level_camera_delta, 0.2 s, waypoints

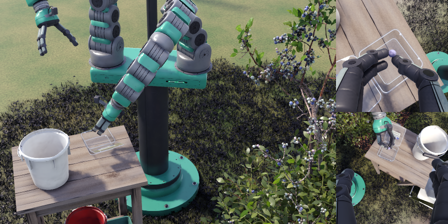R -416 786 1552, 40 77 -50, -65 -14 -75, 126, tips 0 -75 146, 12 74 147, -12 74 147. L -271 1063 1406, -55 83 12, 21 0 98, 4, tips 0 8 145, 12 -13 147, -12 -14 146. Camera 1149, 0 58 82, 100 0 0

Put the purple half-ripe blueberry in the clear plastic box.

R500500500 L500503500499500496496t500498499i500505498m500500500
